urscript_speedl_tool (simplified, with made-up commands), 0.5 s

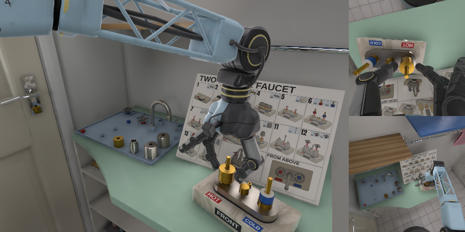R 125 324 424, 0 100 -1, -68 1 73, 45, tips 0 -35 176, 30 123 158, 0 33 178, -30 125 157. Camera 1250, 0 40 92, 100 1 0

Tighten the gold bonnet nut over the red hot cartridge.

speedl(in_tool([0.000, 0.000, 0.001, 0.02, -0.01, -1.58]), a=5)
rq_move(189)
set_thumb([0.000, 0.007, 0.000])
set_index([0.000, 0.000, 0.000])
set_middle([0.000, -0.009, 0.000])
set_ring([0.000, 0.000, 0.000])
